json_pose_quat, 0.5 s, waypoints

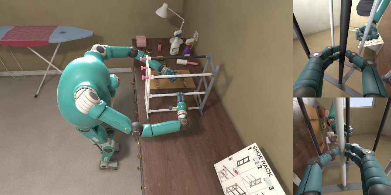R 604 -67 229, 6 99 8, 0 -8 100, 8, tips 0 -14 144, 12 12 146, -12 12 146. L 598 85 269, 21 -89 42, 2 -42 -91, 8, tips 0 14 145, 12 -11 146, -12 -12 146. Base. Camera 270 -914 1105, 9 69 -72, 100 -8 4
{"right": {"position": [0.604, -0.067, 0.229], "rotation": [0.022, 0.022, 0.677, 0.736], "gripper": 0.008, "thumb": [0.000, -0.014, 0.144], "index": [0.012, 0.012, 0.146], "middle": [-0.012, 0.012, 0.146]}, "left": {"position": [0.598, 0.085, 0.269], "rotation": [0.064, -0.082, 0.534, -0.839], "gripper": 0.008, "thumb": [0.000, 0.014, 0.145], "index": [0.012, -0.011, 0.146], "middle": [-0.012, -0.012, 0.146]}, "base": [0.000, 0.000, 0.000]}

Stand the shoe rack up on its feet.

{"right": {"position": [0.603, -0.068, 0.219], "rotation": [0.020, 0.023, 0.677, 0.735], "gripper": 0.000, "thumb": [0.000, 0.021, 0.121], "index": [0.012, -0.020, 0.128], "middle": [-0.012, -0.018, 0.129]}, "left": {"position": [0.597, 0.085, 0.259], "rotation": [0.063, -0.083, 0.534, -0.839], "gripper": 0.000, "thumb": [0.000, -0.024, 0.120], "index": [0.012, 0.020, 0.128], "middle": [-0.012, 0.020, 0.128]}, "base": [0.000, 0.000, 0.001]}
